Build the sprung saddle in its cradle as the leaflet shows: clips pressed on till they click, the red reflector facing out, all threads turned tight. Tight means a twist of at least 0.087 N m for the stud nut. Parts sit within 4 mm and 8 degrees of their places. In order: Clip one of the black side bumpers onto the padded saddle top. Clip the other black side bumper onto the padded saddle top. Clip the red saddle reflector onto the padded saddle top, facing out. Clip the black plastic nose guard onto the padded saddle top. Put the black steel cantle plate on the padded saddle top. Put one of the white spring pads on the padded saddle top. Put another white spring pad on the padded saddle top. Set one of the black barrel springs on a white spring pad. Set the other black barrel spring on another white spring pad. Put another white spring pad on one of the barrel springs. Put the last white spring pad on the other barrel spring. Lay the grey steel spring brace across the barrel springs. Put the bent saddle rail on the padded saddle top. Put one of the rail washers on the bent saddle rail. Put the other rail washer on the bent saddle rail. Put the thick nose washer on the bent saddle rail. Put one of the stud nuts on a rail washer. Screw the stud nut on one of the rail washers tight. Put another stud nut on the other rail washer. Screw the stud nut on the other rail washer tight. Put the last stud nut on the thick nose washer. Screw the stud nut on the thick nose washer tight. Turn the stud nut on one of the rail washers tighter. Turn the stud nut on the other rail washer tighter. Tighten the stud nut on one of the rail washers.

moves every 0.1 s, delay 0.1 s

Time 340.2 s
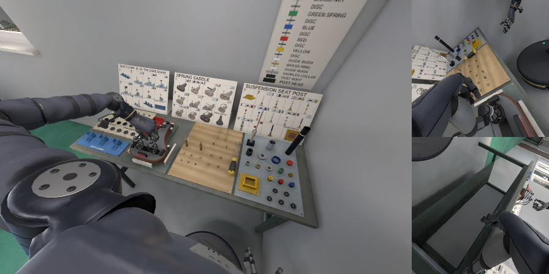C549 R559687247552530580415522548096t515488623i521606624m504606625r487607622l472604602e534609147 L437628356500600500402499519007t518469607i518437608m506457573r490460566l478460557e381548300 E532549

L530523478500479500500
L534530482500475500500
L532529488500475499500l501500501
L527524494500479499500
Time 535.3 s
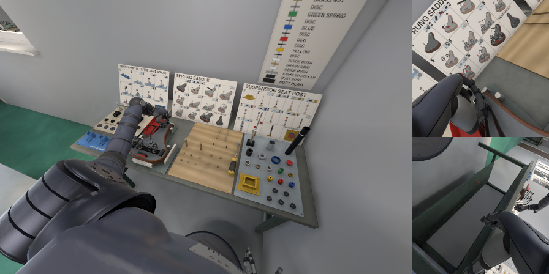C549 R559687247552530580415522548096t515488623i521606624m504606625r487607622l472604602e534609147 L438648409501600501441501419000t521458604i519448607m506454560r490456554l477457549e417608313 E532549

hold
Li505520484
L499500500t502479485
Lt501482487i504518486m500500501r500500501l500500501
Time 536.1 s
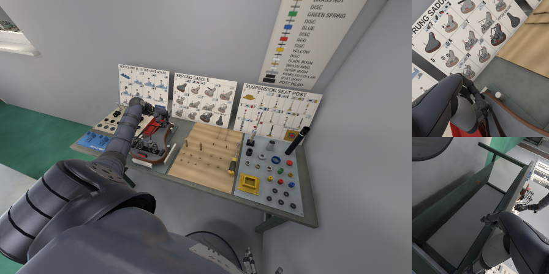C549 R559687247552530580415522548096t515488623i521606624m504606625r487607622l472604602e534609147 L438648409501600500441501419000t521458604i519446607m506456569r490459559l478460554e417608313 E532549

Lt497509502m500500503
Lt497507501m500500502r500500502
Lr500500502
L499501499500489500500t498504501
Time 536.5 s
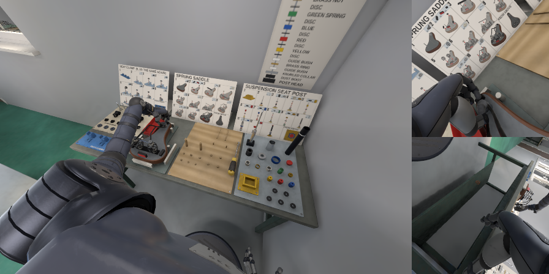C549 R559687247552530580415522548096t515488623i521606624m504606625r487607622l472604602e534609147 L437648409500600501441501419004t518467606i518439608m506457574r490460565l479461559e417608313 E532549

L497499497499473501500
L497499495499462501500t500501501
L498500496500457500500
L499500498501456500500t501499501e526519493
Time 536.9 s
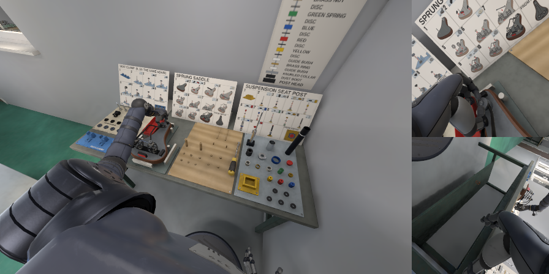C549 R559687247552530580415522548096t515488623i521606624m504606625r487607622l472604602e534609147 L436648408500600499471499404007t516469606i518439608m506457574r490460566l479461559e418612308 E532549

L500500499500456500500t502499500
L503501499500456500500
L503502499500457501500t503501500i500501500
L502500499500469501500t501496500i500505500
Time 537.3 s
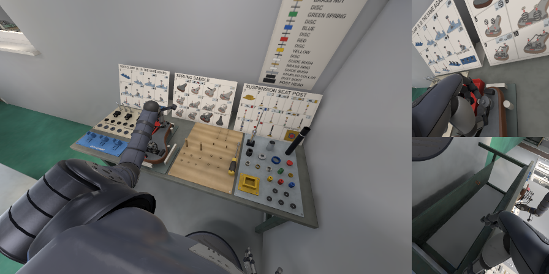C549 R559688247552530580415522548096t515488623i521606624m504606625r487607622l472604602e534609147 L436648407501600500542499409005t517468607i518439608m506457574r490460566l479461559e434620309 E532549

L501500499500485501500
L499499500t499496500i500505500
L499499500t499497500i500500499
hold
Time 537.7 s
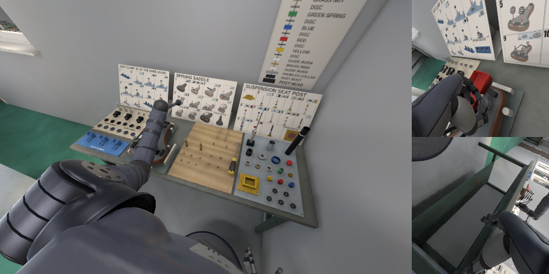C549 R559688247552530580415522548096t515488623i521606624m504606625r487607622l472604602e534609147 L436648407500600500560500420000t518464607i518443609m506457574r490460566l479461559e437620310 E532549

Lt500503499i500501499
Lt501497497i501508497m500500499r500500499l500500499
Lt502488492i503515492m500500497r500500497l500500498
Lt501489494i502512494l501500497
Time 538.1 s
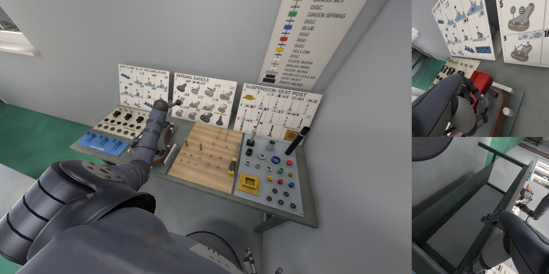C549 R559688247552530580415522548096t515488623i521606624m504606625r487607622l472604602e534609147 L436648407500600500560500420000t517464606i519444607m506457574r490460566l479461559e437620310 E532549

Lt501492496i502512494m500500497r500500497
Lt500495498i501510495m500500497r500500497l501499497
L503500498t500499500i499505499m500500497r500500497
Lt500502502i499500501m500500497r500500497l500500498
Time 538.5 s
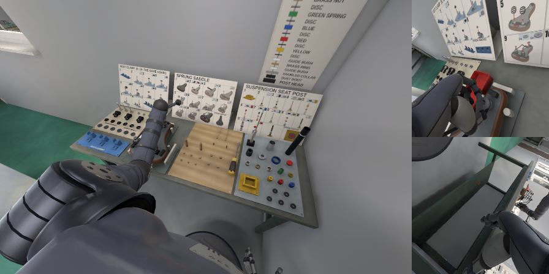C549 R559688247552530580415522548096t515488623i521606624m504606625r487607622l472604602e534609147 L436648407500600500560500420000t518459604i521449606m506456570r490460562l479461556e437620310 E532549

L499501500t500502501m500500497r500500497l500500498
Lr500499498l500499499
L499502500
Lm500500501r499499501
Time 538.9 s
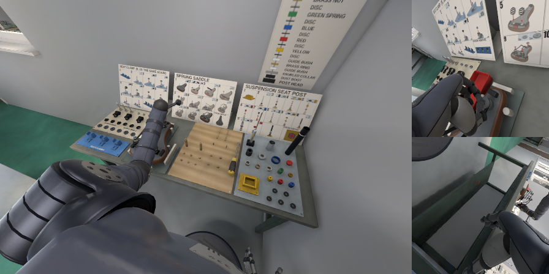C549 R559688247552530580415522548096t515488623i521606624m504606625r487607622l472604602e534609147 L436647407500600500560500420000t517461605i520449607m506456567r490459560l479459554e437620310 E532549

Lt500499500l500500501
hold
hold
hold
Li499501500
hold
Li500501500
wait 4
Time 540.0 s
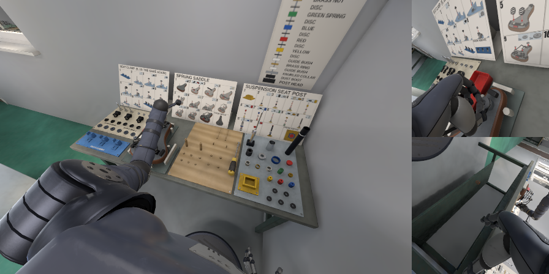C549 R559688247552530580415522548096t515488623i521606624m504606625r487607622l472604602e534609147 L436647407500600500560500420000t517461605i519449607m506456568r490459560l479460554e437620310 E532549

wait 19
Li499500500m500500501r500500501l501500501
Lt500502501i499496501m500500502r500500502l501501502
Lt500505501i499491501m500499504r501502504l500501504
Lt500506502i499490501m500499504l500501504
Lt500504501i499491502m500499503r500501503l500501503
Lm500500502
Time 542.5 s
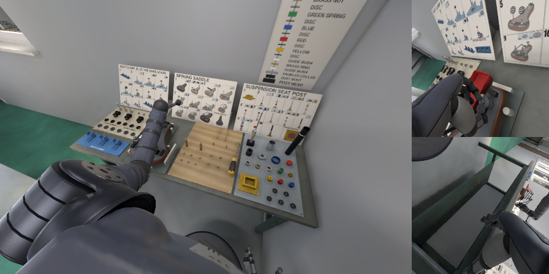C549 R559688247552530580415522548096t515488623i521606624m504606625r487607622l472604602e534609147 L436648407500600500560500420004t517466607i518440608m506456572r491461564l479461559e437620310 E532549

L500499501t500501500i499499500
L499499501m500501501r500499501
Lm500501501
L499501501i500501500
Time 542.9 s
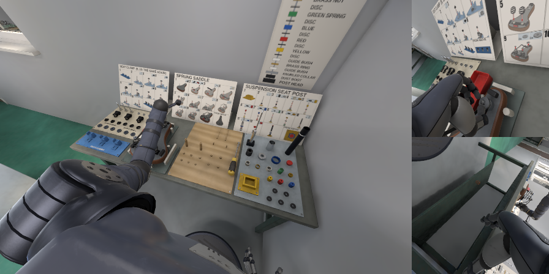C549 R559688247552530580415522548096t515488623i521606624m504606625r487607622l472604602e534609147 L436648407500600500560500420005t517467607i518438608m507456573r490460566l479461559e437619310 E532549

L500501501500501500500t500495500i500505500
hold
Li501505500
Lt500503500i501505500
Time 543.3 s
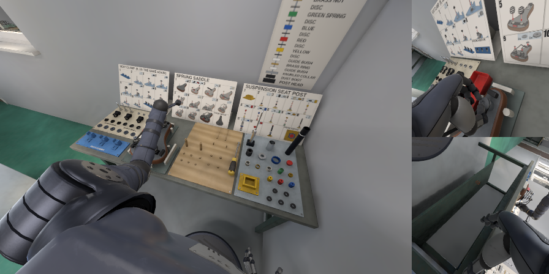C549 R559688247552530580415522548096t515488623i521606624m504606625r487607622l472604602e534609147 L436648408500600500559500419000t517464607i518442608m507457574r490460566l479461559e437619310 E532549

Lt500503499i500505500
Lt500502499i500501499
Lt501491495i501508494m500500499r500500499l500499499
Lt503482490i504515488m500500497r500500497l501500498
Lt503477485i505521483l501500497
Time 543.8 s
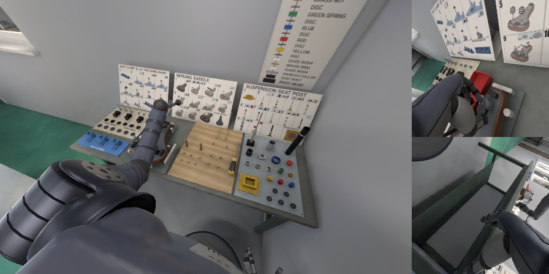C549 R559688247552530580415522548096t515488623i521606624m504606625r487607622l472604602e534609147 L436648408500600500559500419000t517465606i519445608m507457573r490460565l479461559e437619310 E532549

Lm500500497r500500497l501499497
Lt504476484i506523482m500500497r500500497l501500497
Lm500500497r500500497l500500498
Lm500500497r500500497l500500498
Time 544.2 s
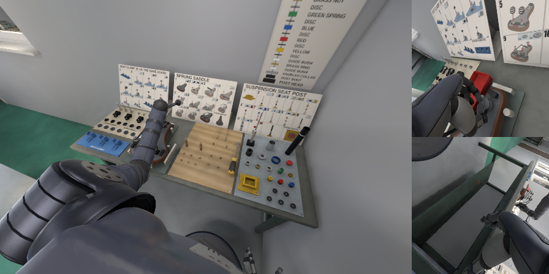C549 R559688247552530580415522548096t515488623i521606624m504606625r487607622l472604602e534609147 L436648408500600500559500419000t517464606i519445609m507457569r490460561l479461555e437619310 E532549

Lm500500497r500500497l500500498
hold
Li506523481m500500497r500499498l500499498
hold
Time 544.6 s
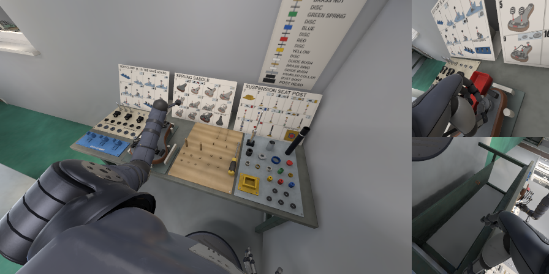C549 R559688247552530580415522548096t515488623i521606624m504606625r487607622l472604602e534609147 L436648408500600500559500419000t517464607i519445609m507457565r491459558l479460552e437619310 E532549

hold
Lm500499498r499499499l500499499
hold
hold
Lm500499500r500499499
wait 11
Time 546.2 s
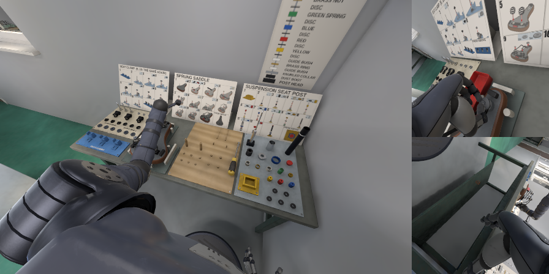C549 R559688247552530580415522548096t515488623i521606624m504606625r487607622l472604602e534609147 L436648408500600500559500419000t517464607i519445609m507455563r490458556l478459551e437619310 E532549

hold
hold
hold
hold
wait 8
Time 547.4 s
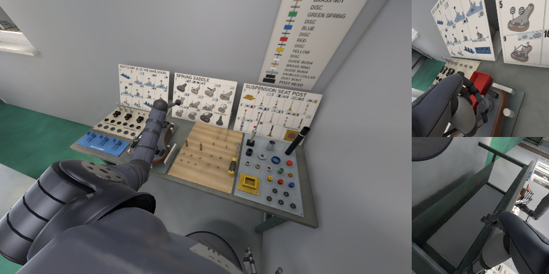C549 R559688247552530580415522548096t515488623i521606624m504606625r487607622l472604602e534609147 L436648408500600500559500419000t517464607i519445609m507455563r490458556l478459551e437619310 E532549

hold
L500501500500510500500
L500501500500521500500
L500501500500526500500
L501501501500526500500
